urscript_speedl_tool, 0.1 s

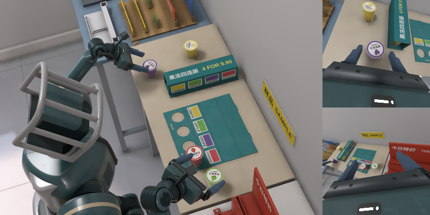R -2 1241 702, 60 50 63, 69 7 -72, 110. L -223 1504 1360, 75 64 16, 21 0 -98, 76. Base. Camera 1594, -8 80 60, 100 10 0

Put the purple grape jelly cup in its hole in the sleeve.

speedl(in_tool([0.000, 0.000, 0.000, 0.00, 0.00, 0.00]), a=5) # right
rq_move(0) # right
speedl(in_tool([-0.050, -0.001, 0.098, 0.00, 0.00, 0.00]), a=5) # left
rq_move(79) # left
set_base([0.000, 0.000, 0.00])
